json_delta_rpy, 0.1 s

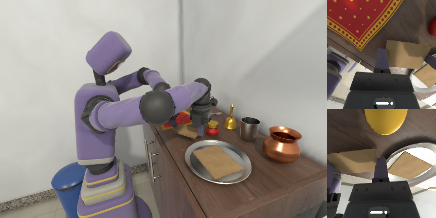R 423 -224 43, 1 -3 -100, 57 -82 3, 0. L 353 -118 43, 29 17 -94, 58 -82 3, 0. Camera 151 -659 350, 26 89 -37, 95 -31 -7

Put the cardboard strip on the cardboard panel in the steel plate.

{"right": {"position": {"x": -0.6, "y": -11.9, "z": 4.0}, "rotation": {"roll": -0.4, "pitch": -0.4, "yaw": -2.4}}, "left": {"position": {"x": 3.5, "y": -8.5, "z": 2.0}, "rotation": {"roll": -1.7, "pitch": -1.0, "yaw": -2.6}}}
